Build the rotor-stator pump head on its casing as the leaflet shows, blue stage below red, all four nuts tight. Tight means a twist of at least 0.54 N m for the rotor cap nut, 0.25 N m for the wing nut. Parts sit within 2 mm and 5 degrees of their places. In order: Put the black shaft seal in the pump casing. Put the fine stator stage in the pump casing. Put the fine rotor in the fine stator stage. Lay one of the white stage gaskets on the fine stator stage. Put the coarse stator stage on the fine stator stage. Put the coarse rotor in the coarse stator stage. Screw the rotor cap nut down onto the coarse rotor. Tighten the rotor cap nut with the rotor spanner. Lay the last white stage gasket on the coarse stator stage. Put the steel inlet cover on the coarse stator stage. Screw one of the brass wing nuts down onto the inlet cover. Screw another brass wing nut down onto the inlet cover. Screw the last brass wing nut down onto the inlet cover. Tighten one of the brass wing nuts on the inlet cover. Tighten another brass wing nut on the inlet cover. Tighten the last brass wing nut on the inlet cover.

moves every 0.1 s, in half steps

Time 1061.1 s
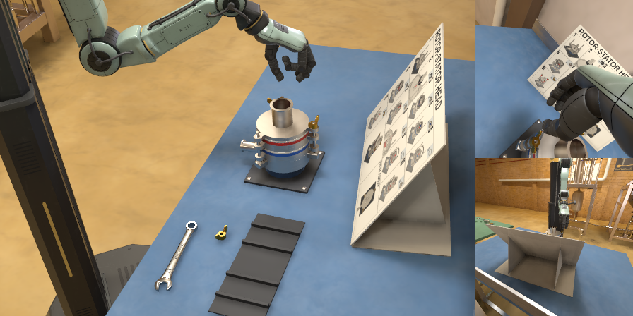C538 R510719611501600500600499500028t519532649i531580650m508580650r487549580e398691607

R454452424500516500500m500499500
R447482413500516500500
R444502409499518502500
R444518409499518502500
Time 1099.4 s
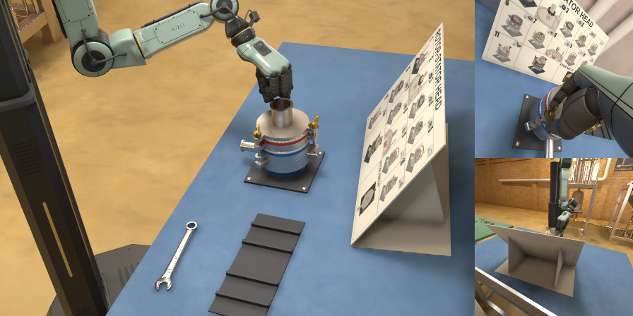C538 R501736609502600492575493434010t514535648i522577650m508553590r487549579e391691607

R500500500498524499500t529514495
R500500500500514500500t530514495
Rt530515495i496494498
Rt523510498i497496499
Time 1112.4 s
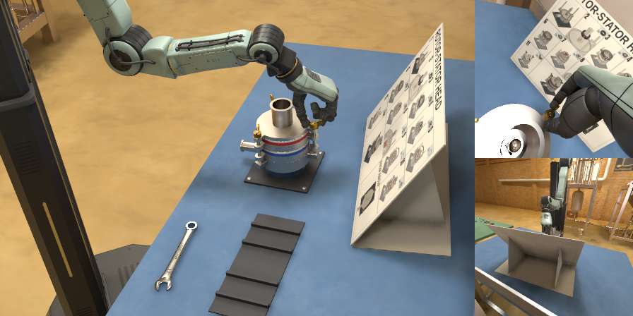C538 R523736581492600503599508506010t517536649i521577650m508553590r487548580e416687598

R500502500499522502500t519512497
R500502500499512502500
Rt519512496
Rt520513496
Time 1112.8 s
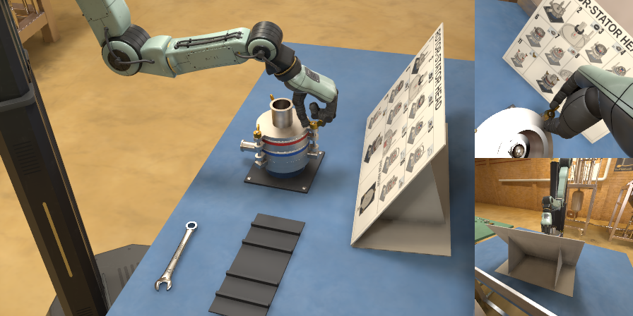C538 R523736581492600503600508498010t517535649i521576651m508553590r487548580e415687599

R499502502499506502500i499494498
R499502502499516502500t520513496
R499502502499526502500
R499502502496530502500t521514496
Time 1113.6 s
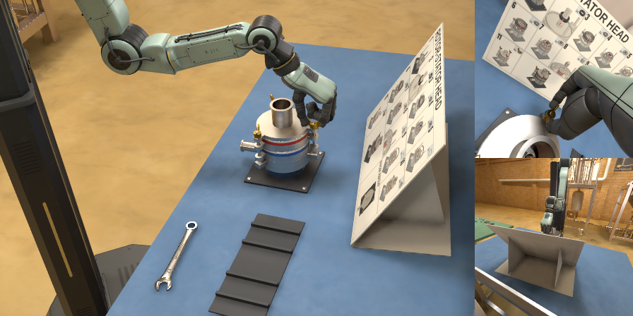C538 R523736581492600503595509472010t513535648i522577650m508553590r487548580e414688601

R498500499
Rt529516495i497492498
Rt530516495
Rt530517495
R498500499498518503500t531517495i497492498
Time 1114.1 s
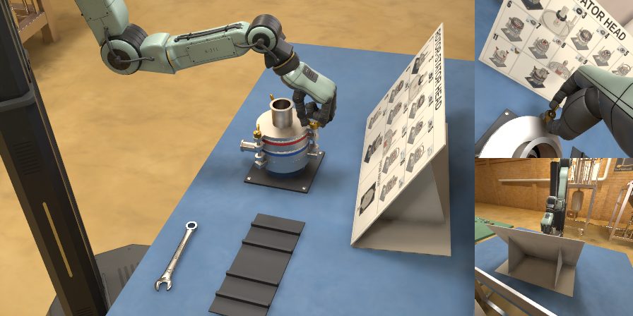C538 R523736581492600503595508470010t512535648i522577650m508553590r487548580e414688601

R498500499498530503500t532518494
R498500499496534502500
R498500499496534502500t533519494i496491498
R497500498496526502500t534520494
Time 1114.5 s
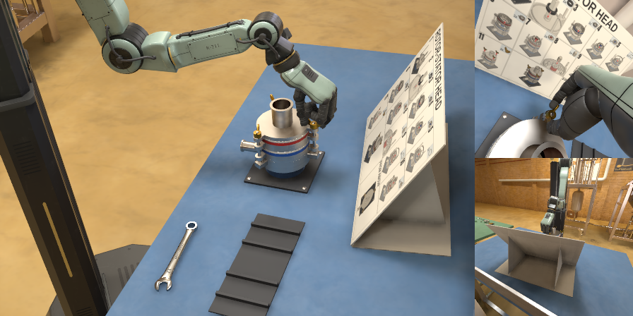C538 R523737581492600504589509456012t511534648i522578651m508552590r487548580e414688602

Rt534521493i496490497
Ri498486496
R518496520t519516493
R508504507499500502500t517514494i497496498 B500500500
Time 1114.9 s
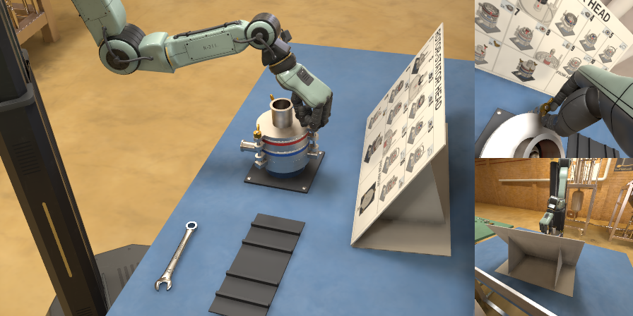C538 R520737578491600503586509450002t526541648i521571649m508552590r487548580e414688602

Rt516513495i496498499
Rt515511495i496500499
Rt513508497i498505501
Rt511507497i498506501
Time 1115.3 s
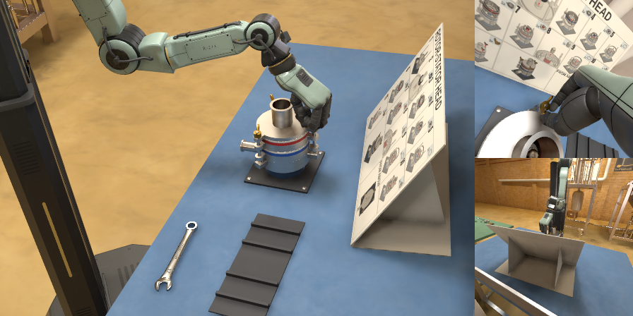C538 R519737577490599503587510451000t530543647i521570649m508553590r487548580e413688602

R518498517501504498500t509503498i499508501
R524494526499510497500t508501499
R524474523t507500499
R518450520t509500499
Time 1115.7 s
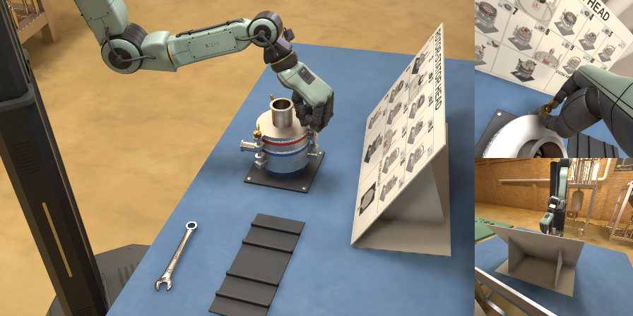C538 R521736579490599502585510447007t522539648i521578650m508553590r487548580e414688602

R516448516502496497500t511500499
R511468516504488498500
R503492506502490501500t494496501
R501498498500496500500t489495502
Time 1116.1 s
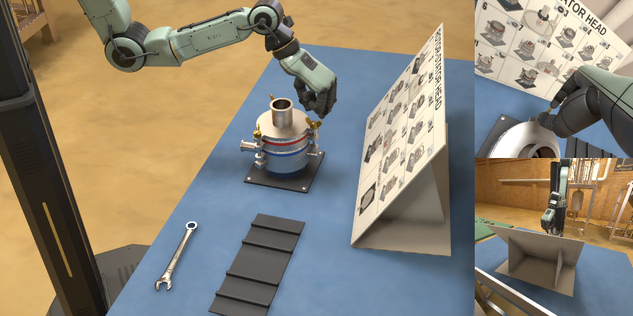C538 R523729582491600503588509453007t531539647i521578650m508553590r487548580e416687602

R500500496t489495501
R499500497
Rt497499500
hold
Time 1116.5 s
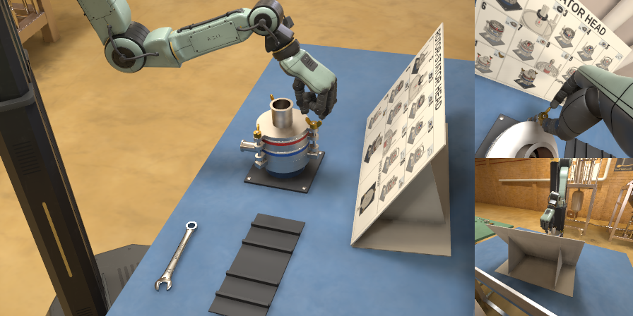C538 R523729581491600503588509453012t520534648i521578650m508553590r487548580e416687602

R501500503
R501500503
hold
hold
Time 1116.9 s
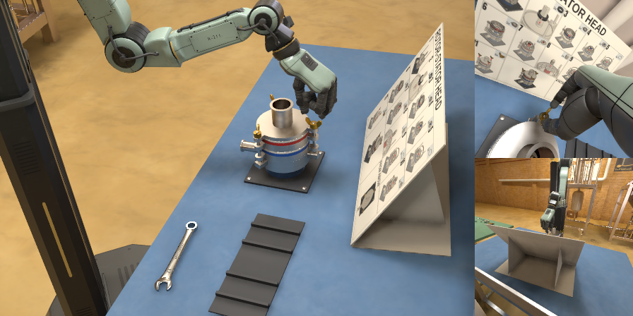C538 R523729581491600503588509453012t520534649i521578650m508553590r487548580e416687602

R500500500501486498500t500502500i500499500
R500502500503472499500t500503500i500498500m500500499
R500504500503468499500t501515496i502487496m500500497r500500498
R501504498504468498500t500501500i500499500m499500500r500500501
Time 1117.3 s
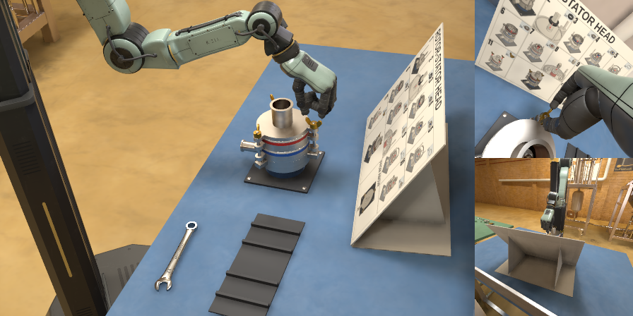C538 R523730581491600503594509468006t520539648i521575649m508553589r487548579e415688601

R498504499504466498500t501507498i501494498m500500499r500500499
R500504500504466498500t501513496i502488496m500500497r500500497
R500504500503468499500t500497501i500503501m500500501r500500501
R500504500503468499500t500502500i500499500m500500499r500500499
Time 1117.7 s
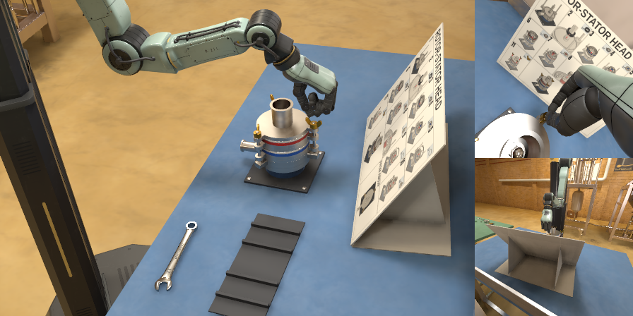C538 R523731581492600503599508494000t521548645i523566647m508552587r487548577e416687599

R500504500503468499500t499488503i498510503m500500503r500500502
R501504498503470499500i499506502r500500501
R500508500503476499500
R500514500503482499500
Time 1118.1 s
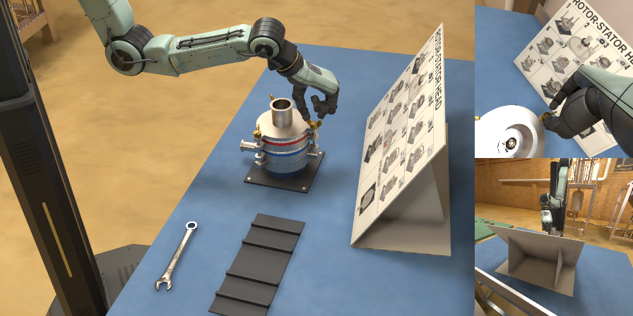C538 R523732581492600503598508517007t520537648i521575650m508553590r487548580e418686596

R500520500503490499500
R500522500
R498516499
hold
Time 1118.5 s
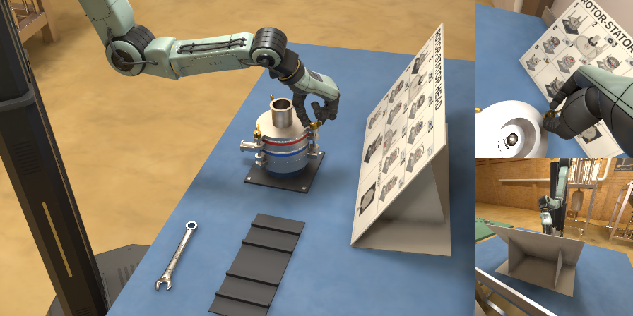C538 R523736581492600503597507521008t520536648i521576650m508553590r487548580e418686596

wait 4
R501500498
hold
R501498498
hold
hold
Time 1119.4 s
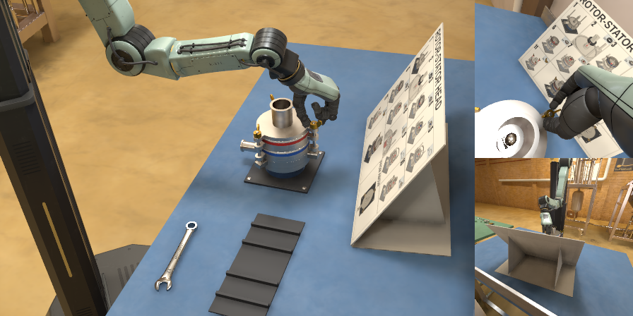C538 R523736581492600503597507521008t520536648i521576650m508553590r487548580e418686596

R500500500499514502500
R500500500497528501500
R499500502497534501500
R499500502497534501500
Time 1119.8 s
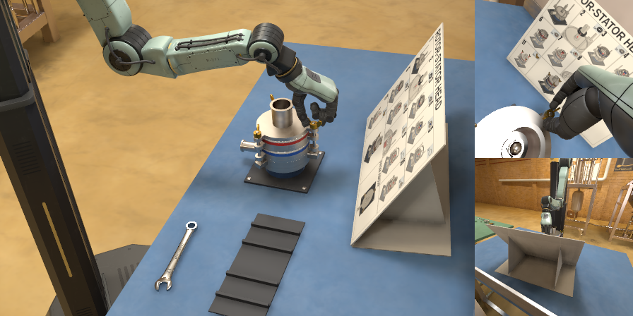C538 R523736581492600504600508500009t519536648i521576650m508553590r487548580e416687598

R500500500497534501500
R500500500496532502500
R500500500496532502500t502501500
R500500500496534500500
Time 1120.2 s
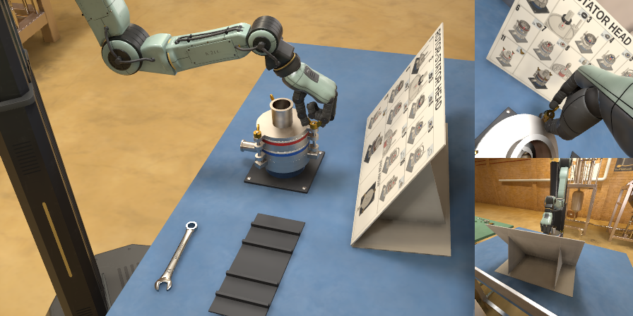C538 R523736581492600504596509475010t515535648i522576650m508553590r487548580e415688600

R500500500496534500500i499500500
R498500499496534502500t508503501
R499500497496536502500t511503501i498499500
R499500497496534502500t514504501
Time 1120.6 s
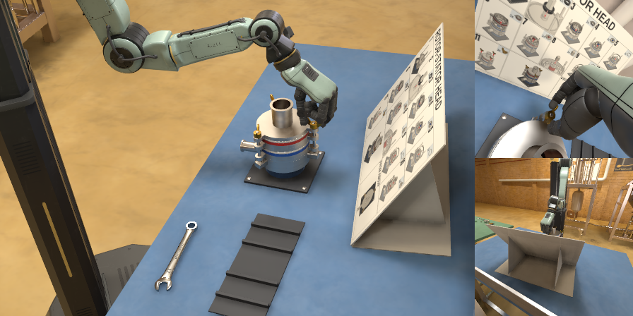C538 R523736581492600504587509452011t507534648i523576651m508553590r487548580e415688602

R498500496497522501500t518505500
Rt522506500i497500499
Rt525507500i496500499
Rt526507500i495500499
